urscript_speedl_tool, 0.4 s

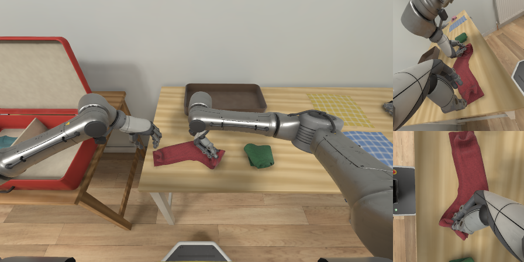R 72 593 362, 61 66 -44, -53 75 38, 0, tips 17 42 136, 26 55 136, 7 56 136, -12 52 131. L -191 540 375, 0 100 0, -96 0 -27, 36, tips 14 -24 135, 25 -77 136, 6 -77 135, -12 -77 131. Base. Head 0 50. Camera 1468, 0 77 64, 100 0 0

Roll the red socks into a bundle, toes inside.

speedl(in_tool([0.000, 0.028, 0.006, 0.01, -0.03, -0.02]), a=5) # right
rq_move(255) # right
set_thumb([0.000, 0.000, 0.000]) # right
set_index([0.000, 0.000, 0.000]) # right
set_middle([0.000, 0.000, 0.000]) # right
set_ring([0.000, 0.000, 0.000]) # right
speedl(in_tool([0.000, 0.000, 0.000, 0.00, 0.00, 0.00]), a=5) # left
rq_move(166) # left
set_thumb([0.000, 0.000, 0.000]) # left
set_index([0.000, 0.000, 0.000]) # left
set_middle([0.000, 0.000, 0.000]) # left
set_ring([0.000, 0.000, 0.000]) # left
set_base([0.000, 0.000, 0.000])
set_head([0.00, 0.00])
